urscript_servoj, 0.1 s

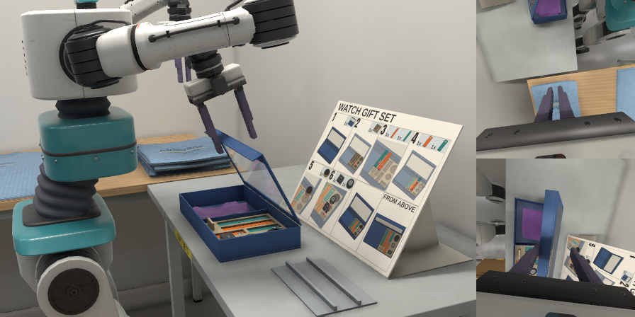R joints 101 30 -93 132 -99 90 15, 365 -83 196, 31 -1 -95, 95 -5 31, 76. L joints 113 70 -86 113 109 -110 -45, 370 330 312, 0 0 -100, -100 5 -1, 13. Torso joints 386. Base. Camera -75 -1226 447, 35 91 -23, 93 -37 -4
servoj([1.7569, 0.5194, -1.6196, 2.2952, -1.7249, 1.5711, 0.2573]) # right
rq_move(104) # right
servoj([1.9755, 1.2137, -1.4966, 1.9801, 1.8956, -1.9164, -0.7937]) # left
rq_move(229) # left
set_torso([0.386])
set_base([0.000, 0.000, 0.0000])

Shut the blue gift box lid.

rq_move(30) # right
set_base([0.000, 0.000, -0.0001])
